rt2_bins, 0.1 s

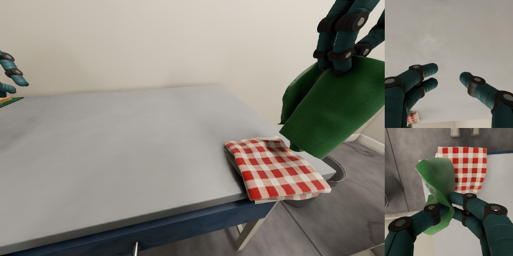R 351 -269 958, 1 9 -100, 0 100 9, 0, tips 0 -7 143, 12 7 145, -12 6 145. L 546 316 905, 10 -34 -94, 99 4 10, 30, tips 0 24 146, 12 -23 147, -12 -23 147. Base. Head -11 34. Camera 189 -17 983, 81 -16 -57, -20 -98 0

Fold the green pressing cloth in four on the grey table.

0 127 122 126 126 128 128 255 128 128 128 128 128 128 128 128 128 128 128 128 128 128 128 195 128 128 128 128 128 128 128 128 128 128 128 128 128 128
